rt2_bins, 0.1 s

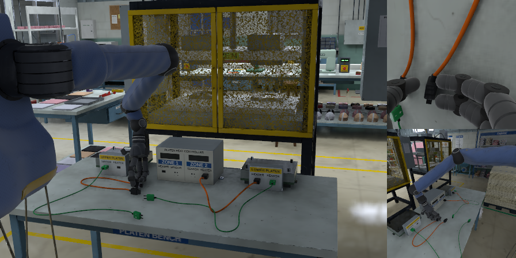R 777 -135 12, -38 -13 -92, 93 0 -38, 28, tips 0 -62 175, 15 -12 158, -15 -12 158. Base. Camera -834 -930 700, 92 30 -24, 31 -95 -3

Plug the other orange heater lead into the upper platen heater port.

0 128 128 128 128 128 128 214 128 129 128 128 128 128 128 128 128 128 128 128
